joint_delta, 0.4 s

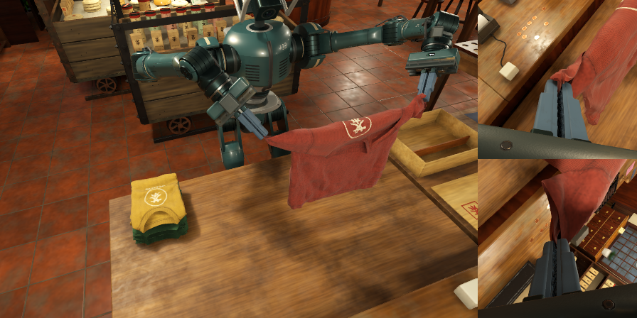R joints 120 47 -98 72 -61 59 -141, 632 -229 1267, 60 52 -61, 1 76 65, 2. L joints 115 47 -90 72 -65 62 -45, 631 226 1266, 59 -53 -61, -80 -45 -39, 3. Torso joints 402. Base. Camera 1132 -439 1691, -70 22 -68, 31 95 -2

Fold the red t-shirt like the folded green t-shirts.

R457446480420491437459498 L459444492420461447446499 T499 B500500500
